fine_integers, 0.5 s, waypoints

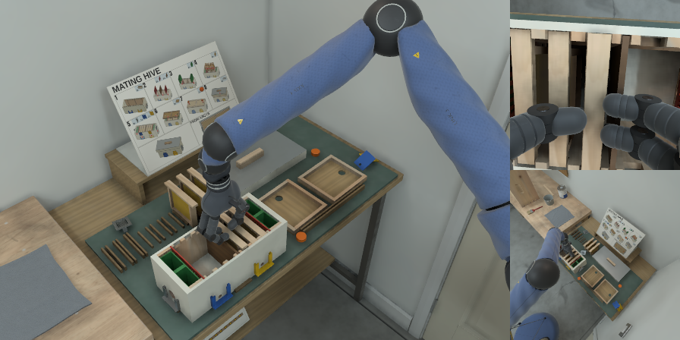R 447 -857 151, -6 3 -100, 97 24 -5, 12, tips 0 -19 158, 15 16 161, -15 16 161. Base. Camera 818 -18 1189, -36 -65 -66, -87 49 -1
44689,-85739,15056,-18999,-24205,158,1246,0,-1887,15811,1517,1606,16111,-1517,1613,16099,0,0,0

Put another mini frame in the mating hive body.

44649,-85704,14497,-19168,-24401,395,0,0,-1388,15528,1517,1166,15886,-1517,1176,15858,2,-2,-3
